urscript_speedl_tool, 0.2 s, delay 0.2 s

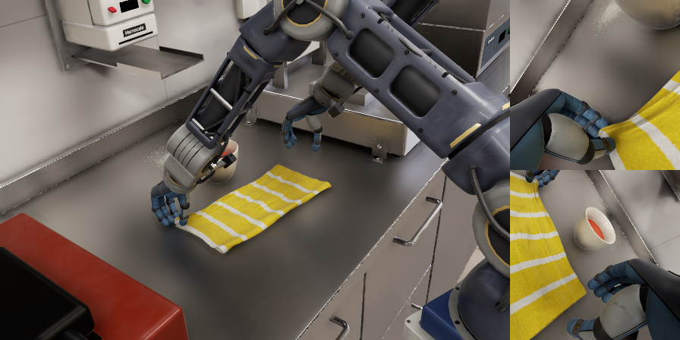R 67 507 934, 0 100 0, -91 0 42, 42, tips 13 12 104, 18 67 105, 3 67 105, -10 67 102. L -193 581 795, 3 100 -3, 77 -4 -64, 11, tips 12 -26 104, 18 -50 106, 3 -49 105, -11 -48 103. Camera 594, -3 52 86, 100 7 0

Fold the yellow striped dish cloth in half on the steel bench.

speedl(in_tool([0.000, 0.000, 0.000, 0.00, 0.00, 0.00]), a=5) # right
rq_move(120) # right
set_thumb([0.000, 0.000, 0.000]) # right
set_index([0.000, 0.000, 0.000]) # right
set_middle([0.000, 0.000, 0.000]) # right
set_ring([0.000, 0.000, 0.000]) # right
speedl(in_tool([-0.002, 0.013, -0.004, -0.03, 0.00, 0.00]), a=5) # left
rq_move(255) # left
set_thumb([0.002, -0.012, 0.000]) # left
set_index([0.000, 0.019, -0.004]) # left
set_middle([0.000, 0.015, 0.001]) # left
set_ring([0.000, 0.014, 0.000]) # left
